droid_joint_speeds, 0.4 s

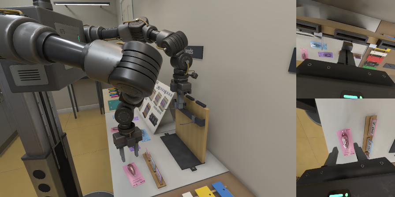R joints 78 19 -125 116 -58 -27 -114, 354 -165 82, 0 0 -100, 89 46 0, 50. L joints 96 -16 -121 50 -68 25 -5, 595 -34 249, 0 0 -100, 27 -96 0, 3. Torso joints 941. Base. Camera 448 -710 543, 0 94 -34, 100 -2 -5

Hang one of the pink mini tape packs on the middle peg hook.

[-0.29, -0.03, -0.05, -0.39, 0.22, -0.08, -0.33, 0.59, -0.09, -0.04, -0.07, -0.11, 0.03, 0.00, -0.03, 0.97, 0.000, 0.000, 0.000, 0.000]
